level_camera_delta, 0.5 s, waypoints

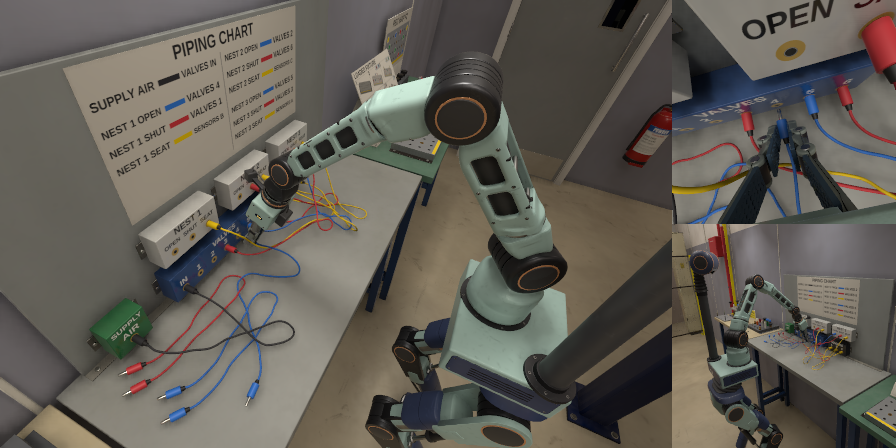R -167 635 626, -38 91 19, 43 -1 90, 13. Base. Camera 696, 5 67 74, 100 -8 0

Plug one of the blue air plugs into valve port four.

R487500506500500500487 B500500500
